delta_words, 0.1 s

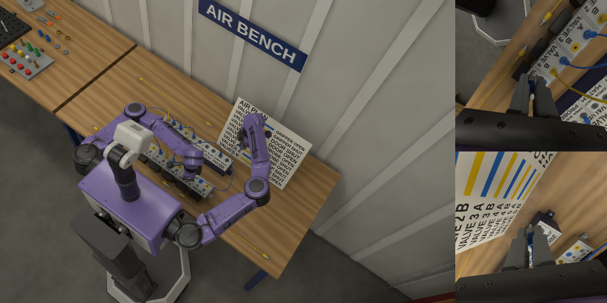R 232 1473 837, -8 100 0, 15 2 -99, 13. L -15 1479 663, -8 100 2, 13 -1 99, 13. Base. Camera 1657, 9 87 48, 99 -11 0

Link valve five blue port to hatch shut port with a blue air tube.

R left 27 down 5 away 10 tipnear 2 ccw 2 tipleft 8 close 13 L right 2 down 17 away 3 tipaway 1 ccw 8 tipright 10 close 13 B500500500
